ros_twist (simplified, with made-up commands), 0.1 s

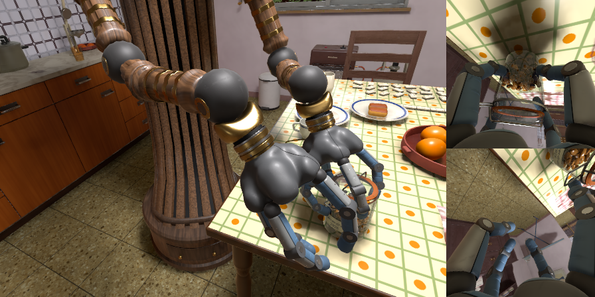R 819 305 160, 43 50 -75, 35 68 65, 40, tips 0 -30 179, 125 0 171, 0 30 179, -30 0 179. L 656 438 77, 44 28 -85, -90 7 -44, 99, tips 0 56 177, 54 1 178, 1 -62 178, -56 -2 178. Camera 1063 155 517, -84 1 -55, 6 100 -7

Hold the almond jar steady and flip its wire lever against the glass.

right_twist: {linear: {x: 0.008, y: -0.011, z: -0.069}, angular: {x: 0.00, y: 0.00, z: 0.00}}
right_gripper: {position: 0.040}
right_thumb: {thumb_x: 0.000, thumb_y: 0.000, thumb_z: 0.000}
right_index: {index_x: 0.000, index_y: 0.000, index_z: 0.000}
right_middle: {middle_x: 0.000, middle_y: 0.000, middle_z: 0.000}
right_ring: {ring_x: 0.000, ring_y: 0.000, ring_z: 0.000}
left_twist: {linear: {x: 0.000, y: 0.000, z: 0.000}, angular: {x: 0.00, y: 0.00, z: 0.00}}
left_gripper: {position: 0.084}
left_thumb: {thumb_x: 0.000, thumb_y: 0.000, thumb_z: 0.000}
left_index: {index_x: 0.000, index_y: 0.000, index_z: 0.000}
left_middle: {middle_x: 0.000, middle_y: 0.000, middle_z: 0.000}
left_ring: {ring_x: 0.000, ring_y: 0.000, ring_z: 0.000}
